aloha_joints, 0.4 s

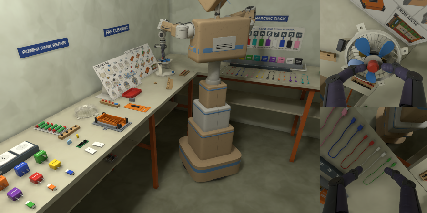R joints 114 43 -115 129 -73 8 84, 310 -280 1047, 0 0 -100, 1 100 0, 52, tips 0 -35 146, 0 34 147. L joints 96 16 -116 47 -75 20 -66, 513 288 1004, 0 0 -100, 99 -15 0, 31, tips 0 25 130, 0 -23 130. Torso joints 613. Base. Camera -1593 913 1587, 86 -23 -46, -28 -96 -4
[1.679, 0.275, -2.024, 0.823, -1.311, 0.358, -1.146, 0.25, 0.000, 0.025, 0.130, 0.000, -0.023, 0.130, 1.991, 0.752, -2.013, 2.247, -1.270, 0.139, 1.459, 0.41, 0.000, -0.035, 0.146, 0.000, 0.034, 0.147, 0.613, 0.000, 0.000, 0.000]

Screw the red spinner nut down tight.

[1.688, 0.275, -2.045, 0.839, -1.299, 0.371, -0.172, 0.25, 0.000, 0.025, 0.130, 0.000, -0.023, 0.130, 1.992, 0.752, -2.013, 2.247, -1.271, 0.140, 1.459, 0.41, 0.000, -0.034, 0.146, 0.000, 0.034, 0.147, 0.613, 0.000, 0.000, 0.000]
